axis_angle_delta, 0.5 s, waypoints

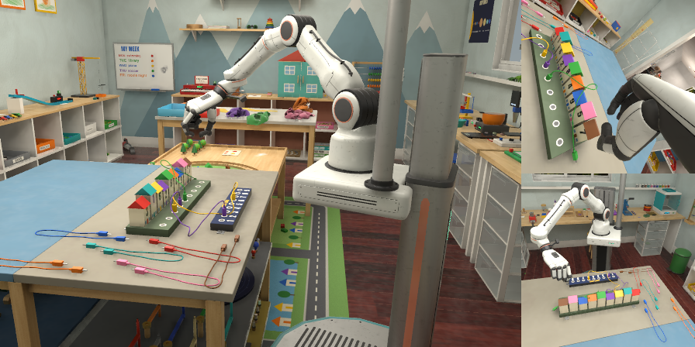R 745 -151 977, 25 3 -97, 46 87 15, 8, tips 24 46 154, 25 89 157, 9 61 105, -14 57 93, -30 55 85. Base. Camera -274 1303 1338, 43 -86 -28, -89 -45 2

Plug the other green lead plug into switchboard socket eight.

position: 3.1 -6.3 -8.0; rotation: 0.23 0.44 -0.87 32.6; gripper: 0.9; thumb: 0.0 0.0 0.0; index: 0.0 0.0 0.0; middle: 0.0 0.0 0.0; ring: 0.0 0.0 0.0; little: 0.0 0.0 0.0
base: 0.0 0.0 0.0
